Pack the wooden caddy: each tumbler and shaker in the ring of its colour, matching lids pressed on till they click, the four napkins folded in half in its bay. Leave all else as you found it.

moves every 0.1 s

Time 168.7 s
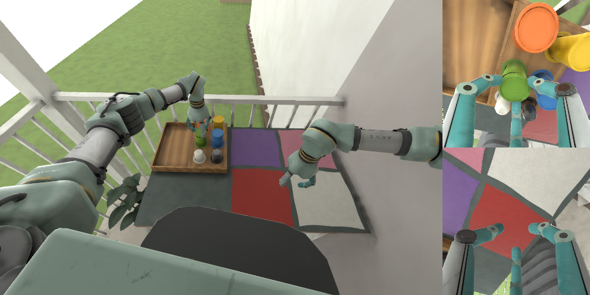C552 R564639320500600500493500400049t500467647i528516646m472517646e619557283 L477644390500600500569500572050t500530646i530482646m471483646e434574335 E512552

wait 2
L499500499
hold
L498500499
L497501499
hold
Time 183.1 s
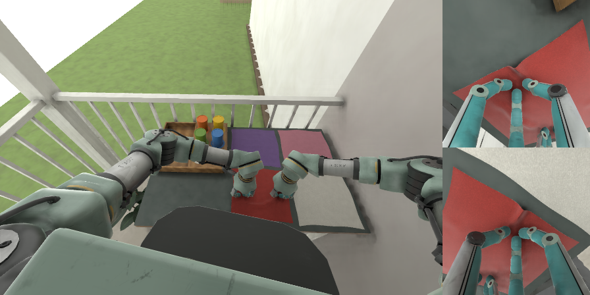C552 R562673323500600501496501400011t500480647i512507646m494503646e613580289 L523673323500600500504500600015t500521647i515492646m492497647e455596324 E512552

Rm504498500 Lt500498499m502500499
Rm504497500 L498503499t500489495i489506494m512506492
Rm504498500 Lt500480490i478513485m523512482
Rt500509497i489494495m511495493 Lt500475486i471517477m529516474
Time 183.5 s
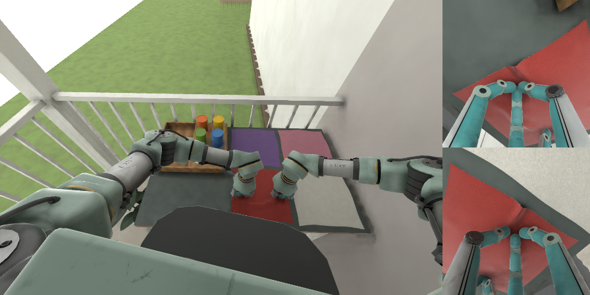C552 R561673322500600500496500400009t500479646i513507646m497500646e613580289 L523673323500600500505500600000t500512643i509496643m500501642e455597324 E512552

Rt500519491i478487485m521490482 Lt500481489i475514481m524512478
R500500499500500500500t500525486i470483476m528485472 Lt500504504i503497504m496496505
Rt500521488i473484478m524488477 Lt500503504i502497505m498497505
Ri478482480m521490481 Lt500502503i500498503m499498504
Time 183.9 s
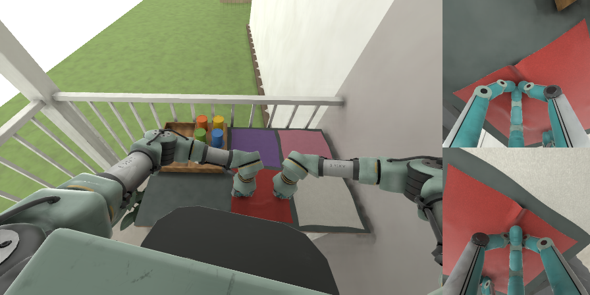C552 R561673321500600500496500400012t500495639i490502634m522486623e613580289 L523673323500600500505500600002t500513646i510495646m498499646e455596324 E512552

Rt500512493i488487488m502499501 Lt500498501i498501501m502501501
Rt500509495i498491498m497503509 Lt500496501i496501501
Rt500510495i498492499m498503508 Li496502500
Rt500513494i494489496m496505505 Lt500495500i495502500
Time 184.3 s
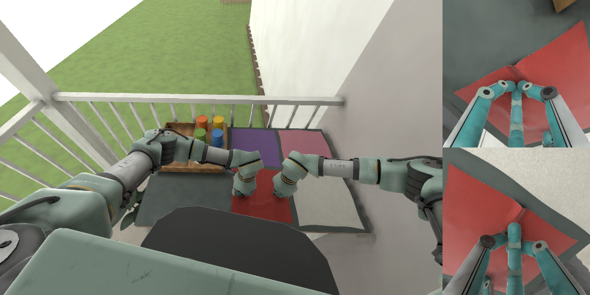C552 R561673322500600500496500400014t500499639i485499631m523484625e613580289 L523672323500600500505500600001t500512648i509495648m497499647e455596324 E512552

R500499500t500492508i519503516m473518521 L499503499t500493499i494503499
R500497500t500492507 L499501498t500492499i493504499
R500495500t500494505i518505513 L499499498t500493499i495503499m501500499
R500493499t500494503i515503506m478516514 L499497499t500505498i505498498m491494499
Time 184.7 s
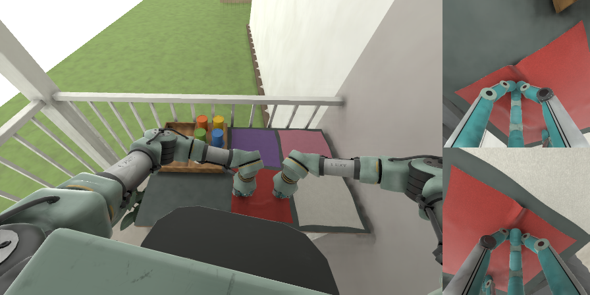C552 R561672322500600500496500400002t500492647i499506646m511493636e613579289 L523672323500600500505500600000t500509649i508496649m495497649e455596325 E512552

R500491499t500481502i524510504m467520513 L499493499t500516498i514492496m484491498
R501490499t500466501i532515501m452527511 L498491499500501500500t500523498i520488497m478488498
R503491499500498500500t500465497i535516498m456526505 L496491499500502500500t500526500i524486500m475486500
R504494500500496500500t500476497i526511498m472517499 L495493500500504500500t500526500i524486501m474486500
